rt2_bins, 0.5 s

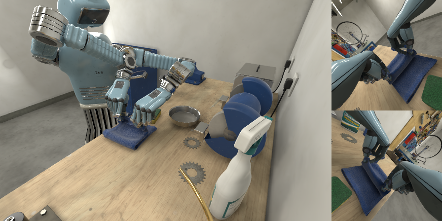R 386 148 61, 0 0 -100, 95 -31 0, 0, tips 18 77 126, 18 95 127, 7 71 77, -10 65 57, -22 62 51. L 461 229 66, 0 -1 -100, -44 90 -1, 0, tips 17 -77 126, 18 -95 126, 7 -71 69, -9 -64 58, -22 -62 51. Camera 982 199 447, -83 19 -52, 21 98 3

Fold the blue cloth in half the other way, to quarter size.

0 114 141 110 128 128 128 254 128 128 128 128 128 128 128 128 126 128 128 128 128 128 128 114 141 109 128 128 128 255 128 128 128 128 128 128 128 128 128 128 128 128 128 128 128
